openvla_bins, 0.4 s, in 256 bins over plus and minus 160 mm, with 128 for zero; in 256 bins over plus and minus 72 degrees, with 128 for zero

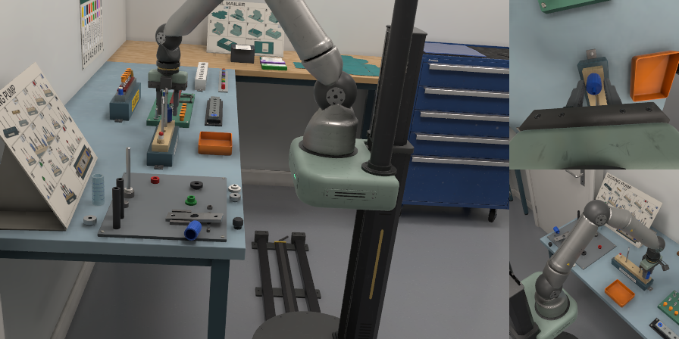R -264 -178 1772, -7 93 37, 100 8 0, 36. Base. Camera 598, 7 -93 -37

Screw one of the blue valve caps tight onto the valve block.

128 127 128 134 52 98 83 128 128 128
